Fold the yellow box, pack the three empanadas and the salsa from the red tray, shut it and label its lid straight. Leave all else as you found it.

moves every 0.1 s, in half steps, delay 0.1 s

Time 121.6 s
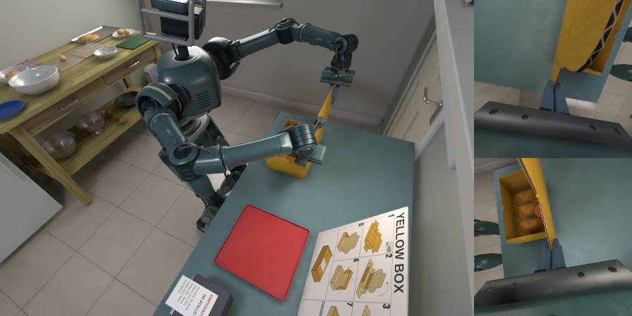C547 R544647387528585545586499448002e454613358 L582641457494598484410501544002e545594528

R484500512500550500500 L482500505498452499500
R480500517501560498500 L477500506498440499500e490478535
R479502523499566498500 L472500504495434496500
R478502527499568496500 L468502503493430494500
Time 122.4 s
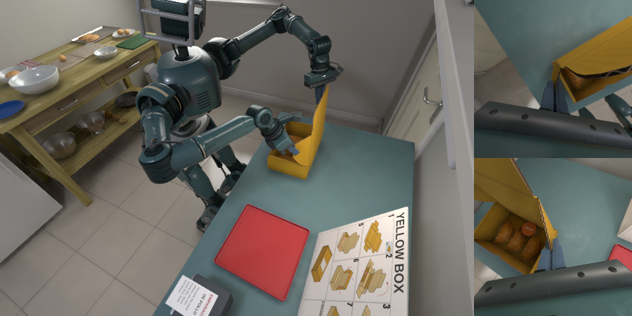C547 R537648396560580504515494401002e440606353 L571641458514597481409505459002e541587539

R491510533501558488500 L471508494483442487500
R493514531500556485500 L471508494481446486500e486474506
R494518529501552484500 L471512494478450483500
R492520527500546479500 L471514494476454481500
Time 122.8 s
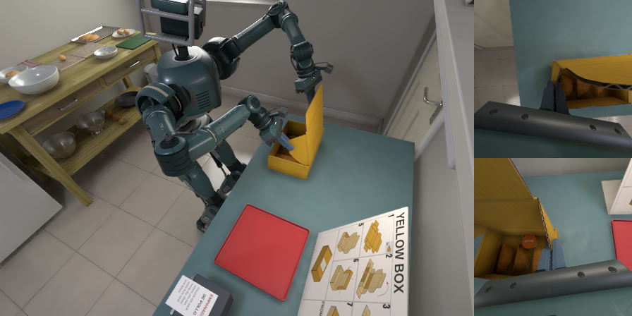C547 R535650403568568474467497406002e453605358 L564644457532592479438504422002e538581541

R491522524498540477500 L472518496473462478500
R492524521496532476500 L473520499472470475500
R491526516494520477500 L477520502476482474500
R488526511491510481500e531518521 L480520503481492474500e500500500
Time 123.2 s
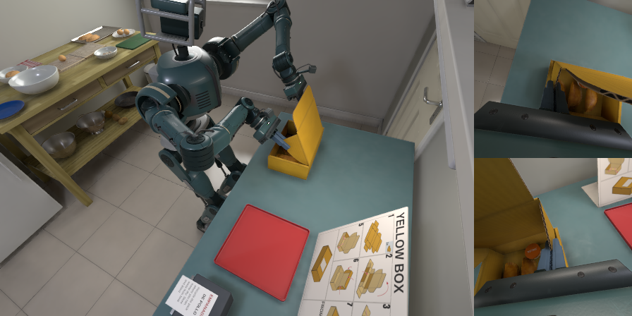C547 R533654408574551456447504415002e464610364 L558648457551582475458498409002e537579541

R488526507487502482500e524502519 L484520504483502472500e504506501
R488524505484496485500e523486521 L486520506485508471500e510516503
R488526505483494487500e535456537 L488520507487510471500e517534505
R491526504483494487500e550422566 L488520505487508473522e522546504
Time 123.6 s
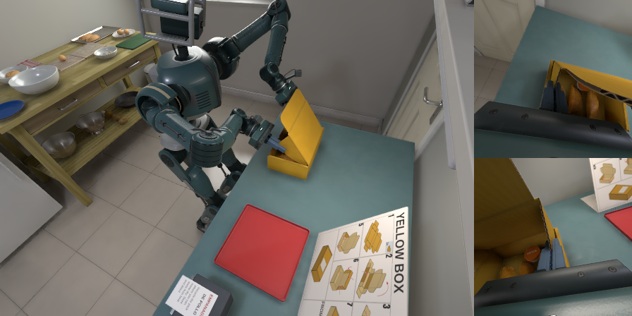C547 R531658409581534453448505414002e468610367 L556653459564570468456498410002e537580541

R496516501487496494500e538434557 L493510502490506483500e517536505
Re515470527 L498502501494504492500e507516506
L501500498499502498500
L500500500502500501500
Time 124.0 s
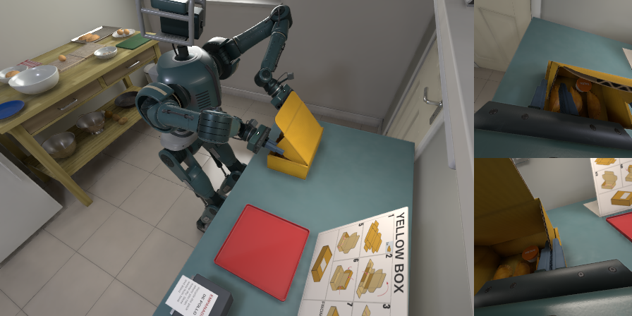C547 R530661409585527454451502413002e475599377 L554655460569562463453499412024e540587542

L494492507506500508500
L486482513513502518540
L486472521524514526540
L490464528532530526540
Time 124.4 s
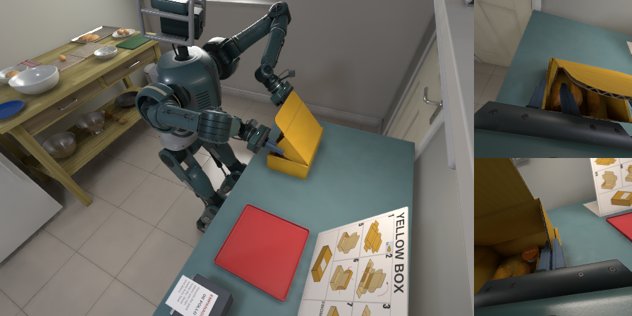C547 R530661409585527454451502413002e475599377 L552651462560573466449502414037e537582547

L499464533534544520538
L510466532533554514500
L514470531533560509500
L514470531533562509500
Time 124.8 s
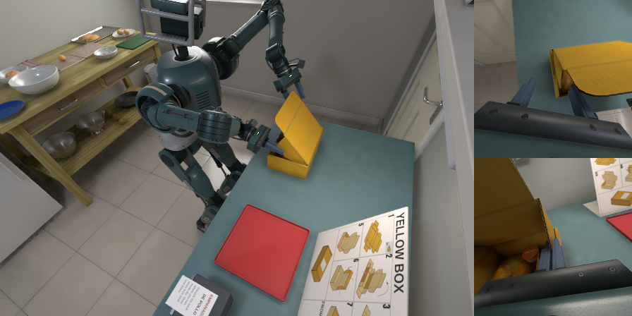C547 R530661409584527454451502413002e475599377 L552643469537586466420511440064e531582560

L512470524533562509500
L507466510533562509500
L503464490533560509500
L501460475533560509500
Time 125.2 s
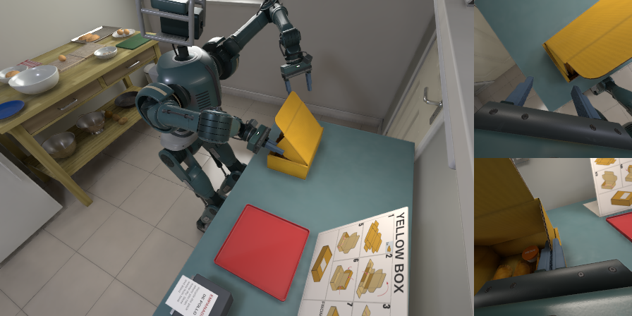C547 R530661409584527454451502413002e475599377 L554635471517595474402514485075e532581558

L499460466533562509500
L498458462531562509500
L495460451529558508500
L492468433527552508500
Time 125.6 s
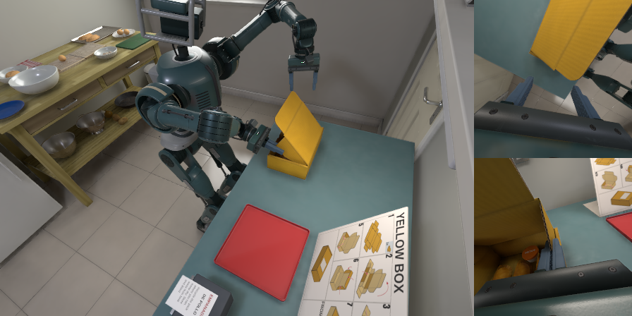C547 R529661409584527454451502413002e475599377 L554627464504599489404507527075e535578545

L485488406519536506500e497484374
L477510391508516500500
L473534411
L476546445498500499500
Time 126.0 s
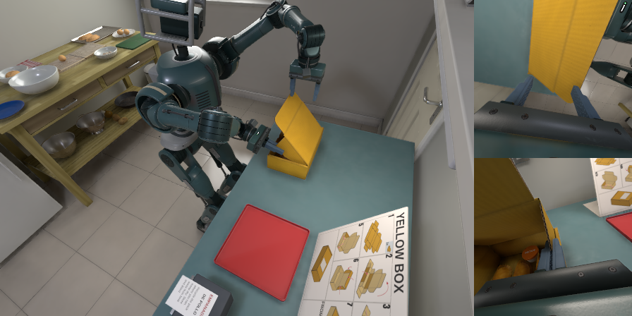C547 R529661409585527454452502413002e475599377 L549627442500600501412500548075e534576515

L481544478
L482536499
L483536508
L483540510
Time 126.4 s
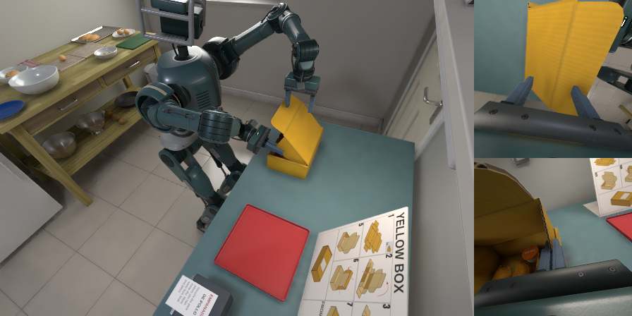C547 R529661409585526454451502413002e475599377 L545635440500600500412500548075e536578513

L483542510
L485540510
L492538506500500500500
L499538504
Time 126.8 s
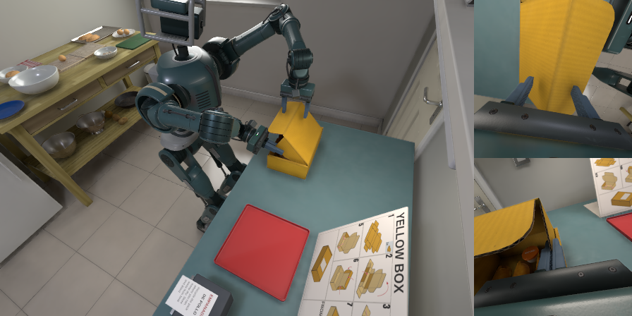C547 R529661409585525454452502412002e475600378 L543642441500600500412500548075e537580515

L504538499e504510495
L509540496e504512493
L516536494e505514491
L519532493
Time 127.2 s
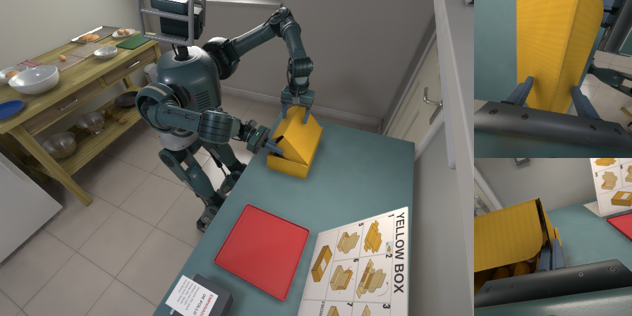C547 R529661409585526454452502412002e475599377 L545648440500600501412499548075e538582513

R503502497 L518526495
L514524496
L512522495
L511518497
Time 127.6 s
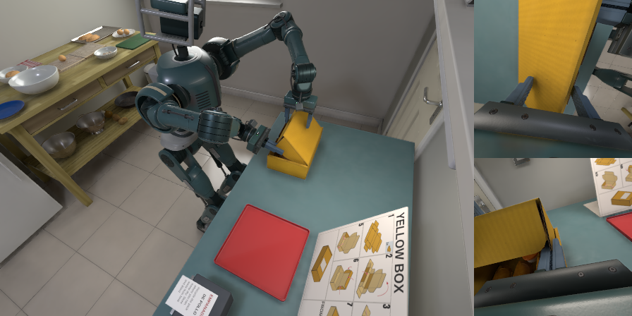C547 R529661409585526454452502412002e475599377 L547652439499600501412499548075e539585511

L511512499
L508508500
hold
hold
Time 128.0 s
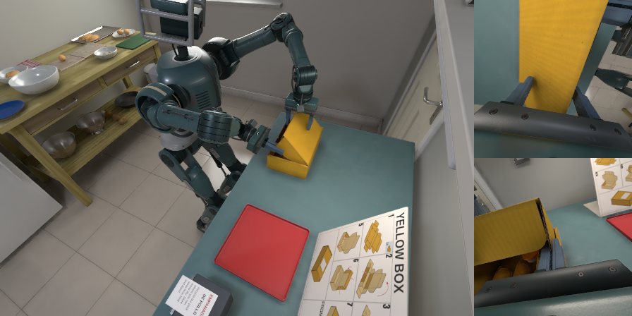C547 R529661409585526454452502412002e475599377 L548653438500600501412499548075e539585510

R503502497499502504518
hold
hold
hold
R498500501
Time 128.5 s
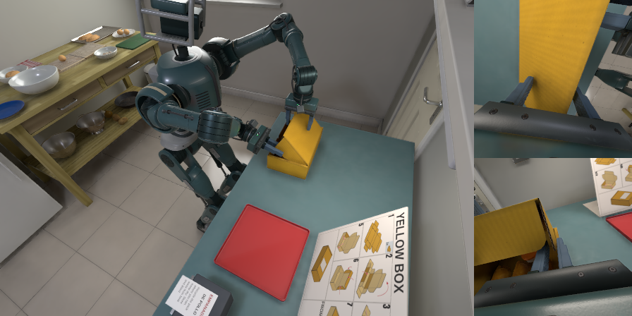C547 R530661409584527453451501413020e475599377 L548653438500600501412499548076e539585510

R488498505
R475494514
R458486523
R448482529e514488523 L503504503
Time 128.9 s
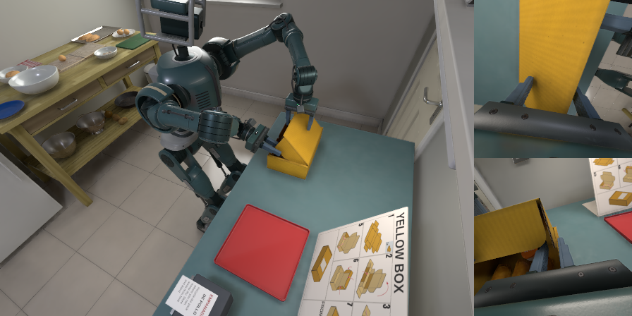C547 R526660411584527453451501413020e475599378 L548653438500600501412499548075e539585510

R465488521e515486527 L499508504
L496514505
R500502500 L494518507498500499497
R501502498 L493524509500500500509
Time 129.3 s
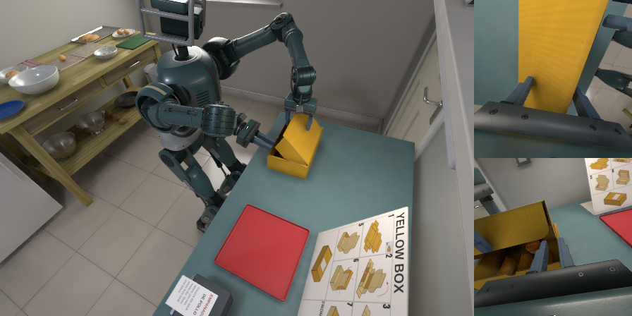C547 R520658415584527453451501413020e477597381 L547654439500600500412500548076e539585511

L491526510
L491528510
L489528509
L489530509
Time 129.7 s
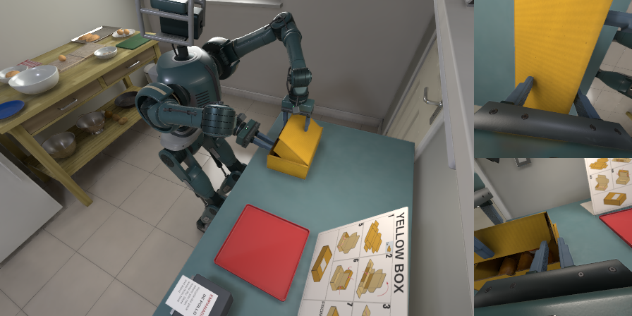C547 R519658415584527453451501413020e477597381 L545657440502600498412503548075e539585513

L491530510
L491528510505502506504
L490518512
L490514512505500506505
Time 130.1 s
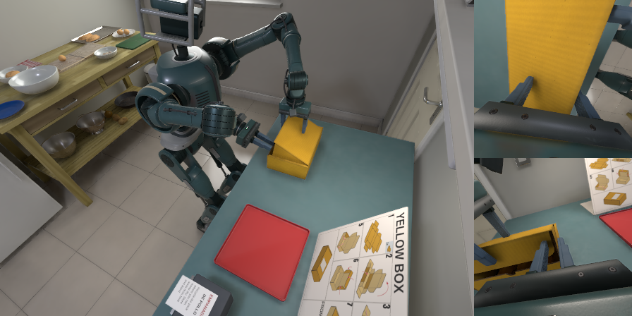C547 R519658415584528453451501413020e477597381 L544659441502600498412503548080e540586513

L488522511
L491532510505500506503
L488538511
L488544511
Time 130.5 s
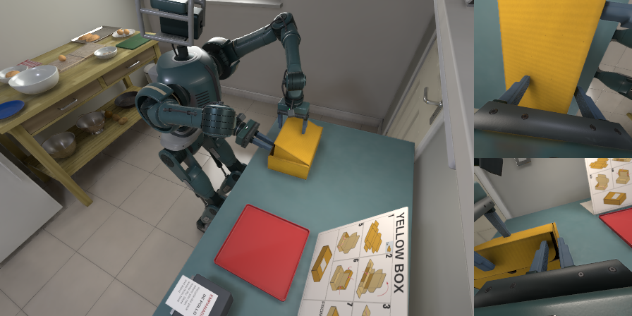C547 R519658415584527453451501413020e477597381 L543660441503600497412504547089e540586514

L488550513
L485554515
L485558515
L485562515
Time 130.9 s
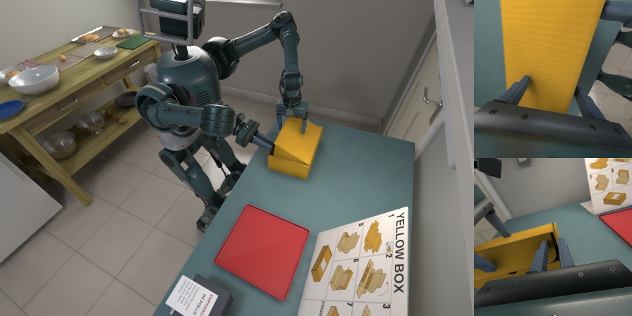C547 R519658415584528453451501413020e477597381 L542661441507600495412508547089e540586515

L485564515
L485566515
hold
L487566515
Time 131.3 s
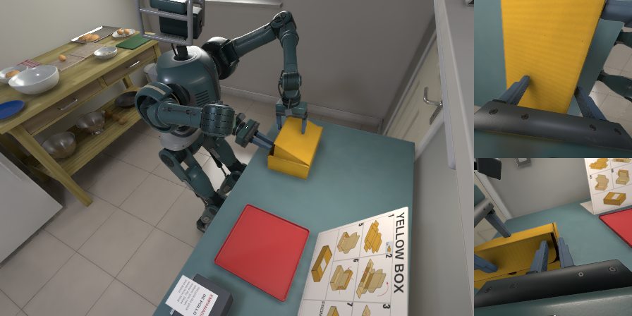C547 R519658415584527453451501413020e477597381 L542661441508600494412510547090e540585515

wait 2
L491540510513500518500
R505500497 L498514506513496518490
R495498503e506486514 L508496500e499506481
R483494510e513476529 L516486496511498512488
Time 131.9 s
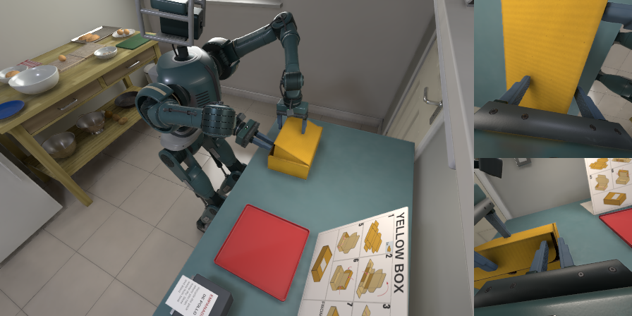C547 R519658415584527453451501413020e477597381 L543660441504600496411506546082e540586515

R475490516e515472535 L518492495
R475492514e513474533 L516504494
R485498508e510484524 L511508497
R495502503
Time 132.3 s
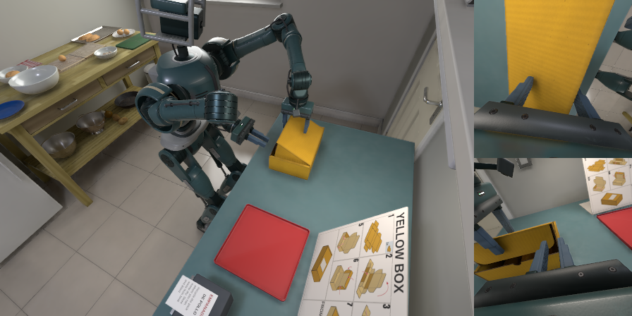C547 R514656418584527453451501413020e480592387 L546658439501600500411501546075e539586512

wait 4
R502502499
R502504499
R502504499
hold
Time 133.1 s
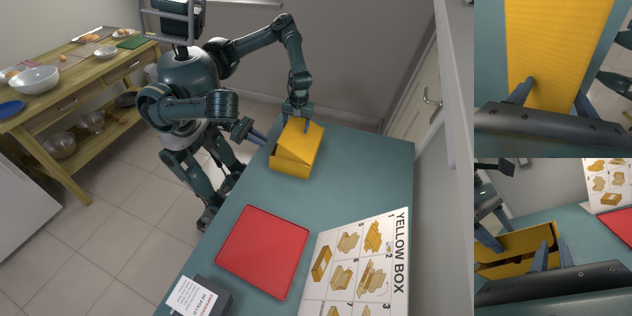C547 R514656418584527453451501413020e480591389 L546658439501600500411501546075e540586511

hold
L501512502
L496516505500496500500
L492522506
L489524509503498503500
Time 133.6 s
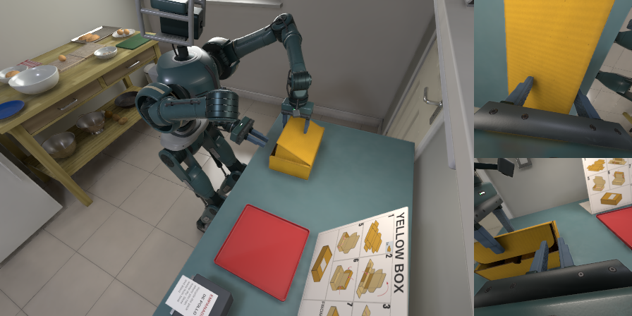C547 R514656418584527453451501413020e480592389 L545659440502600499411502545076e540586512

hold
hold
L496510505
hold
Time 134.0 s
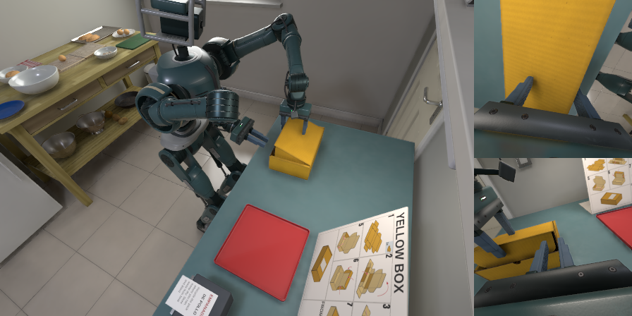C547 R514656418584527453451501413020e480592389 L544661440502600499410503544076e540586512

hold
L491516508503500505506
L487524511503500505512
L487526511
L492524506
